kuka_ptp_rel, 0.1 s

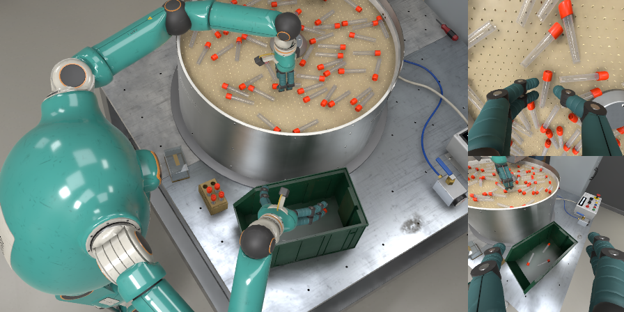R joints 36 69 12 134 -99 74 -84, 459 -227 1106, 65 50 -57, 68 -71 15, 126, tips 0 -75 146, 12 74 147, -12 74 147. L joints 100 45 -63 63 86 -98 -59, 615 173 1006, 5 0 -100, 14 99 1, 22, tips 0 20 146, 12 -19 147, -12 -19 147. Torso joints 455. Base. Camera 13 -798 2522, 22 45 -87, 93 -37 4

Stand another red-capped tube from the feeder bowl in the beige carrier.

L: PTP_REL {A1 -0.21, A2 0.02, A3 -0.01, A4 0.05, A5 -0.04, A6 0.16, A7 -1.08}
L: GRIP(21.7)
